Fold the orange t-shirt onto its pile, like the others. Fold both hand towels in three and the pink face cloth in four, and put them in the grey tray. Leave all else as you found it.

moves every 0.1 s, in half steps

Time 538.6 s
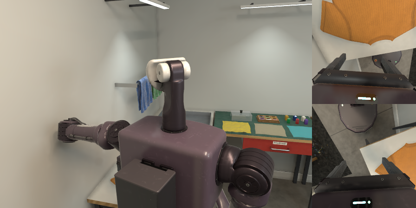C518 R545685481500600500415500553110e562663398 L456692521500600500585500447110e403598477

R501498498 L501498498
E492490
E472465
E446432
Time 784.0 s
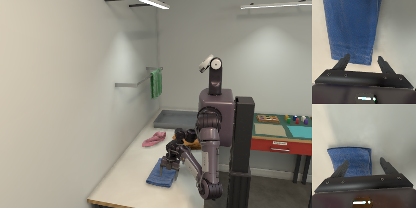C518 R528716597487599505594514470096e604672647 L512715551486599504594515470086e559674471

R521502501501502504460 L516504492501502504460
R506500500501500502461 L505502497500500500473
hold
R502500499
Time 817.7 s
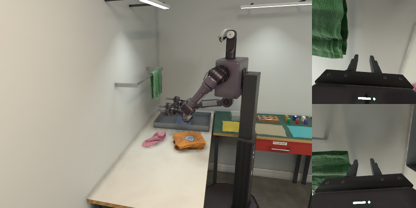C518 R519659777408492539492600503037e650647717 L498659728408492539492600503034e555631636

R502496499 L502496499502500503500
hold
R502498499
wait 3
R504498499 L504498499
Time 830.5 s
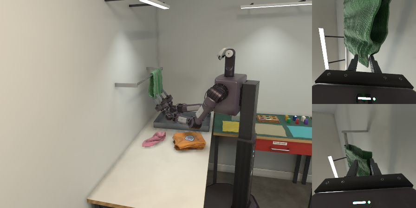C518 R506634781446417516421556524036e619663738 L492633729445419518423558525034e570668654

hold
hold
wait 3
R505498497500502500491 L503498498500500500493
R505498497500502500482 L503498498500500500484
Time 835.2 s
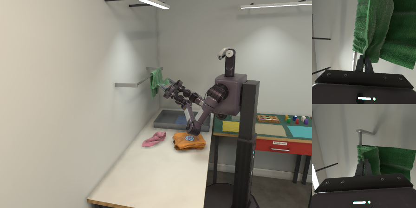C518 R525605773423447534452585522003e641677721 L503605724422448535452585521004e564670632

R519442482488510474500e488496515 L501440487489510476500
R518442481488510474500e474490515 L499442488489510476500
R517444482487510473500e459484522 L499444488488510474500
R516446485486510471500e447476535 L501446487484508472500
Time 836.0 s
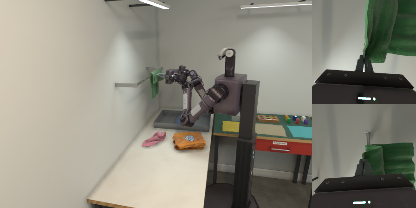C518 R532582767415490552492599506003e619665732 L502583719415491551492600505004e554660648

R510472493485506477500 L504472495486504478500e435418536
R508482494488504482500 L506478498489504483500e432416509
R506490494492502488500 L502488496495502489500e458446499
Le488482501
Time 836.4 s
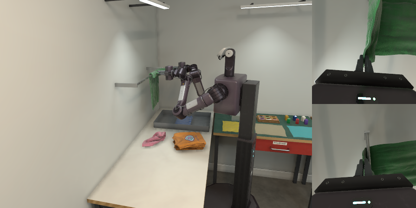C518 R532579765416503554503600499003e605649738 L501579719416503554503600499004e542644651

L506496498
hold
hold
hold
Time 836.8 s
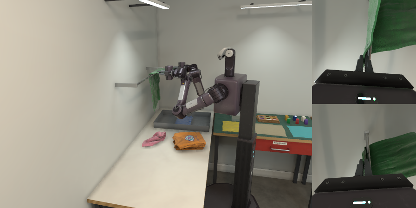C518 R532579766416503554503600498003e604648738 L501579719416503554503600499004e541643651

R504500499 L509498499
R506500501 L512500499
hold
hold
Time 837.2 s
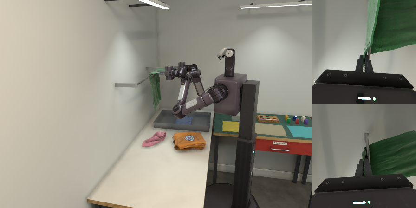C518 R532579766416503554503600498003e605649738 L502580719416503554503600499004e540642650

L507496500
hold
hold
hold
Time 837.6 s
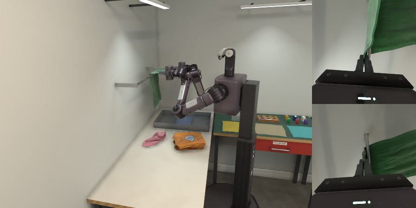C518 R532579766416503554503600498003e605649738 L502579719416503554503600499004e540642651

R504492499e504498507 L508490497
R504480499e504486507 L508478497e505488504
R506468498e504474502 L509466499e508478504
R505456497e502462499 L509456499e506468506
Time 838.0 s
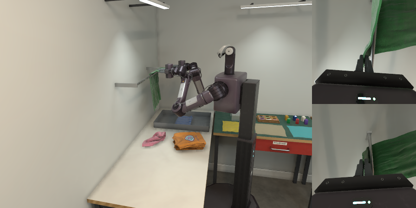C518 R532575766416503554503600498003e605645739 L502575719416503554503600499004e540638651

R505448497e497454499 L509448499e501454504
R506444498e494448502 L508444497e495446503
R506448498e497452502 L506446498e498452504
R503454498e500460500 L507452500e506464506
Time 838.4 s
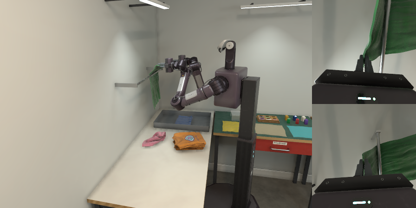C518 R532563766416503554503600498003e604633740 L502563719416503554503600499004e538625650

R503454498e502460499 L509454499e506464506
R506454498e503462501 L511454498e507466507
R508452497e503460501 L508454497e507466507
R506454498e502460499 L508454497e506464506
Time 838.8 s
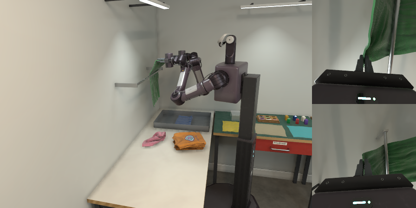C518 R532553766416503554503600498003e604623740 L502553719416503554503600498004e538615650

R505454497e502462499 L508454497e506466506
R503456498e503462501 L508456497e507468507
R504456499e503462501 L508456497e507468507
R506458498e504466499 L509458499e509470506
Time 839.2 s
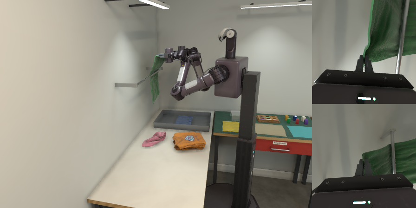C518 R532543766416503554503600498003e604614740 L502543719416503554503600498004e538606650

R506466498e511474498 L509464499e519484507
R506478498e511486498 L511476498e520496508
R506490498e506498498 L511488498e512504507
Re500502500 Le506508506
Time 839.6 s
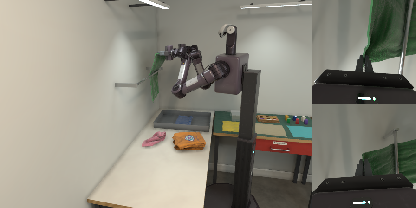C518 R533540766416503554503600498003e605610739 L502540719416503554503600499004e540602650

R503496498500500500500
hold
hold
R506496498
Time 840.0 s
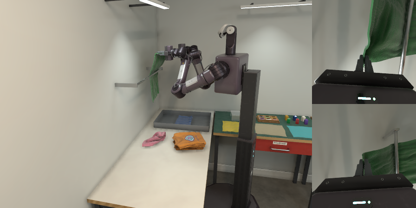C518 R532540766416503554503600498003e605609739 L502540719416503554503600499004e540602650

hold
hold
hold
hold
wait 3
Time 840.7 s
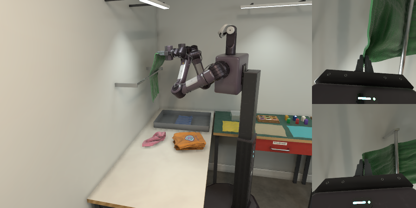C518 R532540766416503554503600498003e605609739 L502540719416503554503600499004e540602650

B499500500
B493501502
B481503506
B468505509
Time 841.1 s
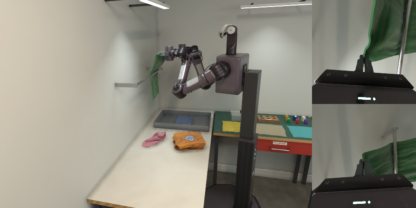C518 R534541763415504553503600498003e607609737 L503541716415504553504600498004e542601647

B457506512
B448507515
B442508517
L513496494 B439508518
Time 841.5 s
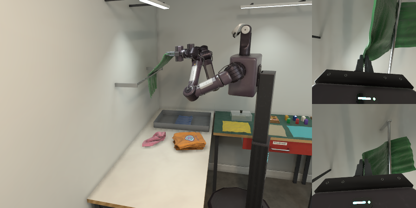C518 R550539739413503549503600499003e621609720 L522539691413503549502600498004e559601627

B439508518
B441508518
L503500505 B446507516
B453506514
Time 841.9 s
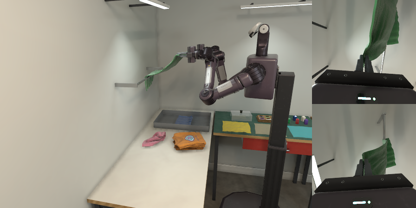C518 R565540718410503544503600499003e638610701 L540540667410503544503600499004e583602606

B462506511
B473504508
B485502505
B497502502
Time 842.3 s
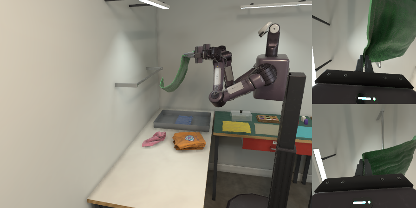C518 R572539708409503542503600499003e647610693 L549539658409503542503600499004e595602596

B504506501
B509513503
B513521506
B516529508
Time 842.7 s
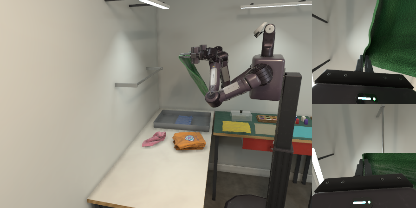C518 R564540706409503541503600498003e641610689 L540540655409503541503600499004e589602592

B519536510
B523542512
B527546513
L502500504 B529550514
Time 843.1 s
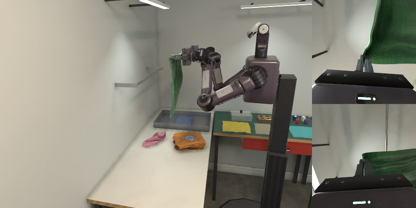C518 R542540686407503538503600499003e622609675 L521540634407503537503600499004e573602576

B531554515
B533556515
B534558516
B533559517
